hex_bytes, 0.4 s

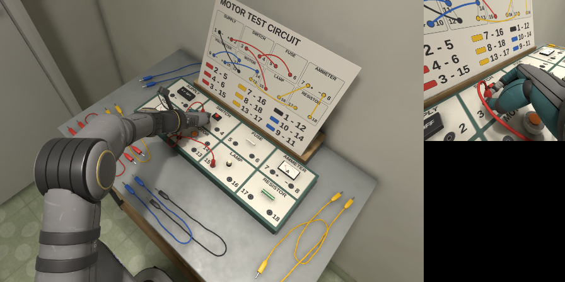R 1 679 536, 16 66 73, 98 0 -21, 2, tips 14 29 104, 14 48 105, 6 38 53. Base. Camera 744, 4 84 54, 100 -4 0

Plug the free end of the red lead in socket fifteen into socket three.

7E67F681A800800800FEF8279137498436F973C800800800800800800
